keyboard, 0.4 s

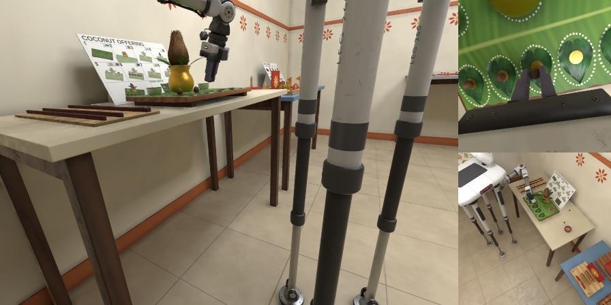R -74 2 884, -29 94 19, 56 0 83, 19. Base. Camera 866, -2 33 94, 100 5 0

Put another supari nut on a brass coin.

> a3 f24 w5 q2 x6
